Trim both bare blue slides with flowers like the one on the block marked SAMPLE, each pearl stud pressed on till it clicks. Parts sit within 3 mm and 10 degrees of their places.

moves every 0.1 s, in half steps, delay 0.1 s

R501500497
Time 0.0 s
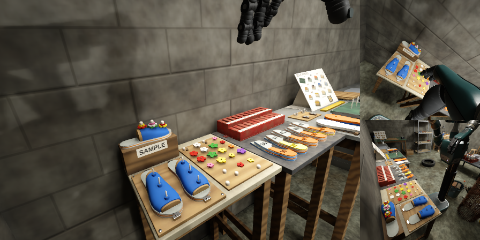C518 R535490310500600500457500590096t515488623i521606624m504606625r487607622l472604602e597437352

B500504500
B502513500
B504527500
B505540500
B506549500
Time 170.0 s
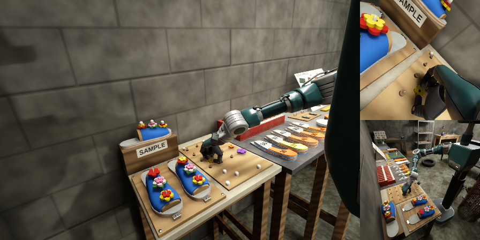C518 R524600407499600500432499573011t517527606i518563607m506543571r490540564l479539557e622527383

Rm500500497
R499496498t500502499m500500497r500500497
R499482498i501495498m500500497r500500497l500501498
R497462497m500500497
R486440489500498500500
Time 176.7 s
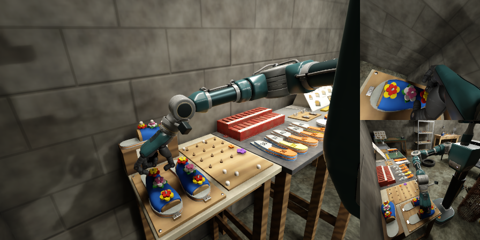C518 R475576361500600499404500474029t516517607i516577607m506544574r490540566l479539560e578518385

R502508490500460500500
R501506493500468500500e489510494
R500504496500482500500
hold
hold
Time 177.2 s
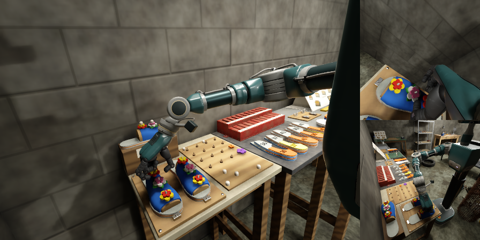C518 R475578359500600499413499450029t516517607i516577607m506544574r490540566l479539560e576521384

hold
hold
hold
R502502499
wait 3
R498508496
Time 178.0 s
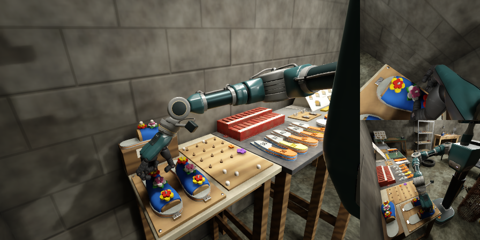C518 R475578360500600499413499450029t516517607i516577607m506544574r490540566l479539560e576521384

R498520495
R498526495
R500524496
R501518497
R500510500
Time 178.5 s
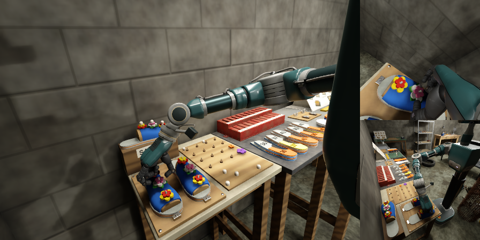C518 R475583359500600499413499450029t516517607i516577607m506544574r490540566l479539560e576524383

R500504500
hold
hold
Rt500502500i500498501
Rt501508500i501492501
Rt502509500i501493500
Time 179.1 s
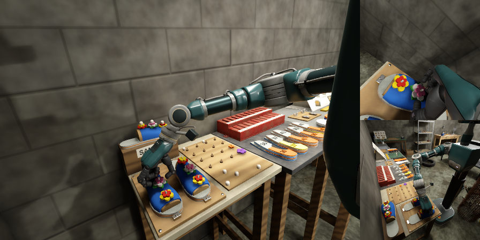C518 R475584359500600499413499450027t516517607i516576608m506544574r490540566l479539560e576525382

Rt501503499i501497499m500500499r500500499l500500499
Rt500502498i500498498m500500497r500500497l500500497
Ri500497498
Rt500503499i500497499m500500497r500500497
Ri500498500m500500497r500500497l501500498
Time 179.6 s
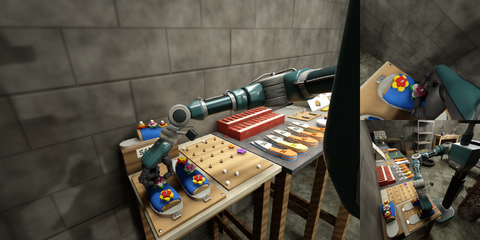C518 R475584359500600499413499450020t516523606i517571607m506544572r490540563l479539557e576525383

Rt500502500m500500497l500500498
Rm500500497r500501498
Rl500501499
hold
R499498498
R499496498500502500500
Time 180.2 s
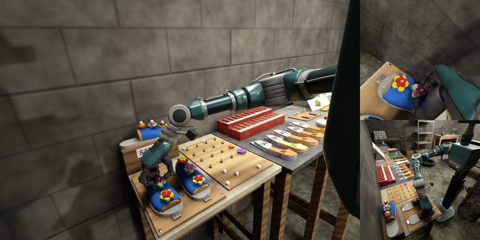C518 R475584359500600499413499450019t516523606i517571607m506544568r490541560l479540555e576525383

R498496496500512500500
R500498496500522500500
R501498497500532500500
R499498498502538499500e508480508
R501500497502538499500
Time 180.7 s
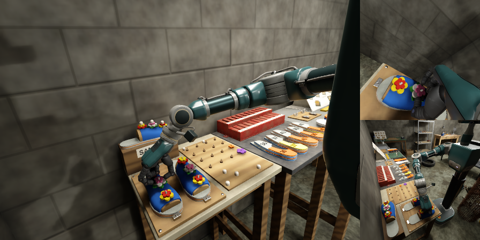C518 R475583359500600499407499463019t516523606i517571607m506544568r490541560l479540555e577523383

R498498496501536502500
R499498498500524500500
R499500498500510500500
hold
hold
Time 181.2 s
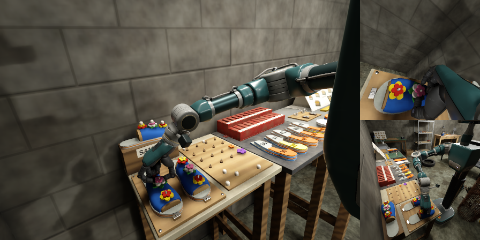C518 R475583360500600500401500486019t516523606i517571607m506544568r490541560l479540555e578521384

R500502496
R500504496
hold
hold
R499500498500490500500
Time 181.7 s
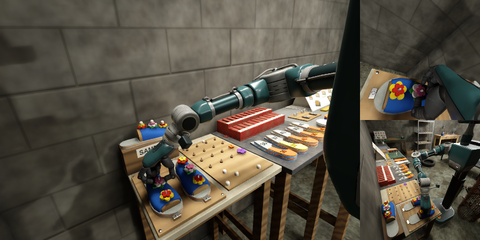C518 R475584359500600499401499486019t516523606i517571607m506544568r490541560l479540555e578521384

R499500498500480500500
R499500498500472500500
R498500496500466500500e492500497
R498500496500466500500
R498500496500468500500
